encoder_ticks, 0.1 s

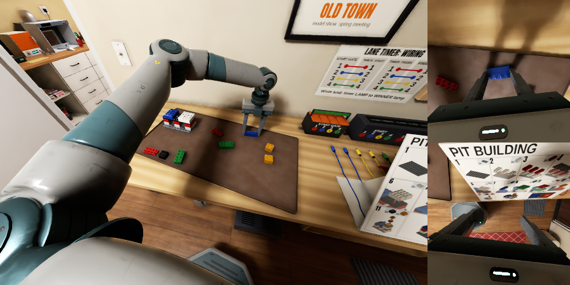R joints -6 118 23 119 -58 89 -144, 415 -438 253, 0 0 -100, 0 -100 0, 128. L joints 102 15 -113 75 107 -75 69, 698 68 25, 0 0 -100, 24 -97 0, 62. Torso joints 653. Base. Head 23 46. Camera 130 30 499, 64 28 -72, 39 -92 0
1984,3395,2308,3398,1392,3066,406,128,3213,2220,763,2907,3267,1199,2839,62,653,0,0,2048,2310,2566

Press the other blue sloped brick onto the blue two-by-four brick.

1985,3395,2308,3399,1392,3066,407,128,3240,2235,772,2922,3276,1179,2860,52,653,0,0,2048,2310,2566
